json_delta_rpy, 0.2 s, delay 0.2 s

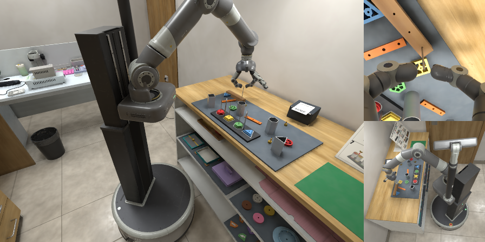R 533 417 113, 8 0 -100, 100 4 8, 17, tips 0 -21 158, 30 125 157, 0 19 160, -30 124 157. Base. Camera 406 -704 605, -20 79 -58, 97 23 -2

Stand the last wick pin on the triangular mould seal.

{"arm": {"position": {"x": -0.6, "y": -0.6, "z": -2.8}}}
